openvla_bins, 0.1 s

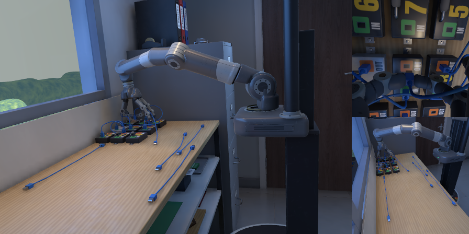R -226 3 1644, 19 97 17, 94 -13 -33, 9, tips 0 -18 158, 30 98 175, 0 14 159, -30 95 176. Base. Camera 378, -9 -98 -19

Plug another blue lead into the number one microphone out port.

128 129 128 128 128 128 0 128 128 128 128 128 128 128 128 128 128 128 128 128 128 128
